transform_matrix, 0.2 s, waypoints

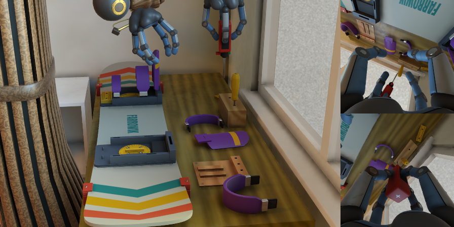R 585 80 353, 7 12 -99, 99 -13 5, 35, tips 0 -25 178, 27 0 178, 0 29 178, -27 1 178. L 363 82 288, 41 -23 -88, -77 43 -47, 83, tips 0 52 178, 52 0 178, 0 -51 179, -52 0 179. Base. Camera 233 -1559 743, 9 92 -38, 99 -10 -1
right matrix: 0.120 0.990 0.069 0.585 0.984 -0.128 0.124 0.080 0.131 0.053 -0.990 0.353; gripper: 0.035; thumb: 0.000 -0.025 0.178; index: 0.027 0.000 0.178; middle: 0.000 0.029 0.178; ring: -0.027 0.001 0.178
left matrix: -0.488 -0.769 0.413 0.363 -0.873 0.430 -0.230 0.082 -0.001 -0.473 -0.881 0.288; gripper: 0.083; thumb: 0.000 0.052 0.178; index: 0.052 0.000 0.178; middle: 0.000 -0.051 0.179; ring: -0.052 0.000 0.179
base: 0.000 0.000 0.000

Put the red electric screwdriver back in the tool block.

right matrix: 0.048 0.998 0.031 0.599 0.991 -0.051 0.120 0.124 0.121 0.025 -0.992 0.339; gripper: 0.020; thumb: 0.000 0.006 0.158; index: -0.016 0.001 0.147; middle: -0.001 -0.016 0.146; ring: 0.015 0.000 0.147
left gripper: 0.084; thumb: 0.000 0.052 0.179; middle: 0.000 -0.052 0.179
